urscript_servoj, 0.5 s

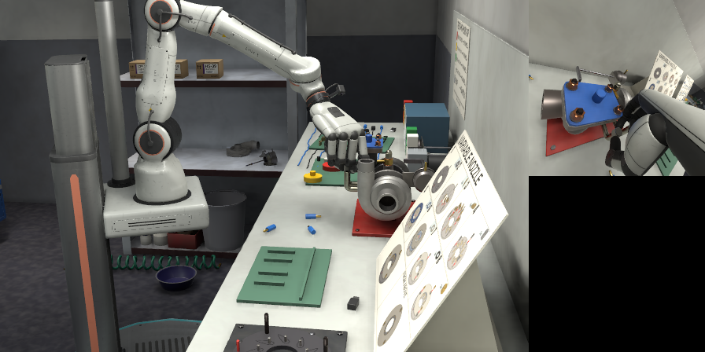R joints 19 2 119 -60 47 68, 541 -266 941, 2 -6 -100, 40 -91 6, 8, tips 24 46 154, 25 86 156, 9 64 89, -14 60 80, -31 59 72. Torso joints 427. Base. Camera 27 -1835 1450, 17 94 -30, 98 -19 -3
servoj([0.3302, 0.0363, 2.0687, -1.0513, 0.8150, 1.1821])
rq_move(240)
set_thumb([0.024, 0.046, 0.154])
set_index([0.025, 0.086, 0.156])
set_middle([0.009, 0.064, 0.089])
set_ring([-0.014, 0.060, 0.080])
set_little([-0.031, 0.059, 0.072])
set_torso([0.427])
set_base([0.000, 0.000, 0.0000])

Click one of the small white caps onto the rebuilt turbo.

servoj([0.3297, 0.0258, 2.0519, -1.0351, 0.8368, 1.1466])
set_thumb([0.024, 0.046, 0.155])
set_index([0.024, 0.088, 0.156])
set_middle([0.009, 0.063, 0.099])
set_ring([-0.013, 0.058, 0.087])
set_little([-0.031, 0.057, 0.077])
